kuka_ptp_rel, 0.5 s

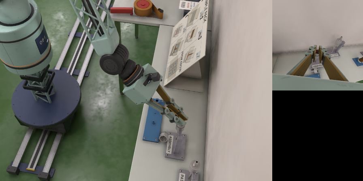R joints 32 43 108 150 27 18, 916 -471 201, 77 -22 -60, -27 -96 0, 11. Torso joints 174. Camera 850 -1037 1172, -10 56 -82, 98 18 0

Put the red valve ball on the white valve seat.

PTP_REL {A1 0.00, A2 0.05, A3 0.03, A4 0.22, A5 0.11, A6 -0.22}
GRIP(24.2)
